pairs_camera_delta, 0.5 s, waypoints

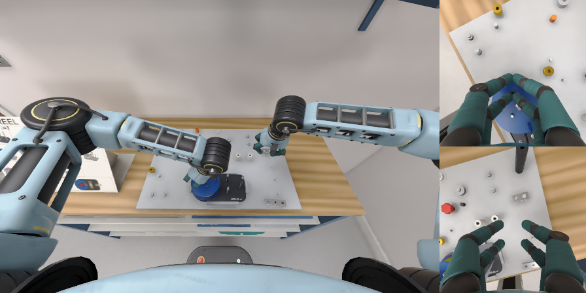R 179 7 549, 8 36 93, 97 20 -16, 27, tips 19 -22 131, 19 22 131, -19 22 131, -19 -22 131. L -90 109 533, -37 40 84, 50 -68 54, 0, tips 19 6 131, 19 -6 131, -19 -7 131, -19 6 131. Base. Head 0 52. Camera 581, 0 -62 -78

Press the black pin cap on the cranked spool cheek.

R: position x=+0 y=+0 z=+0 grip=-1 index index_x=+0 index_y=+0 index_z=+0 middle middle_x=+0 middle_y=+0 middle_z=+0 ring ring_x=+0 ring_y=+0 ring_z=+0 | L: position x=-1 y=+5 z=+5 grip=+1 thumb thumb_x=+0 thumb_y=-3 thumb_z=-2 index index_x=+0 index_y=+6 index_z=-3 middle middle_x=+0 middle_y=+4 middle_z=-2 ring ring_x=+0 ring_y=-5 ring_z=-2 | base forward=+0 left=+0 turn_left=+0.0
